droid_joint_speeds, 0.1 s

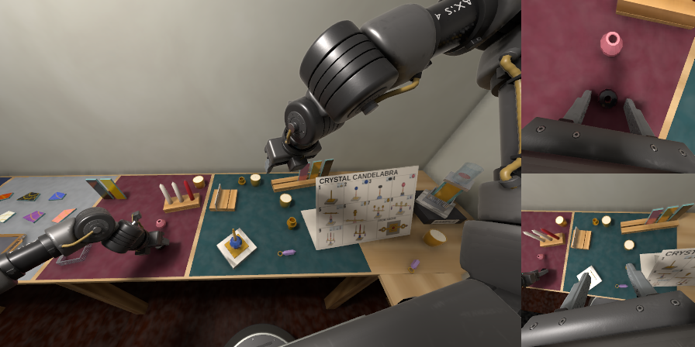R joints 135 25 -108 136 -70 2 16, 467 -164 1215, 48 3 -88, 7 -100 0, 64. L joints 59 45 -80 100 -63 -36 -53, 538 296 851, 34 -4 -94, -9 -100 0, 59. Torso joints 819. Base. Camera 131 -20 1520, 71 -18 -68, -25 -97 0

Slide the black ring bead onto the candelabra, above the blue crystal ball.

[-0.01, 0.00, 0.00, -0.01, 0.00, 0.00, -0.01, 0.42, -0.05, -0.04, -0.02, -0.13, 0.12, 0.02, -0.17, 0.46, 0.000, 0.000, 0.000, 0.00]
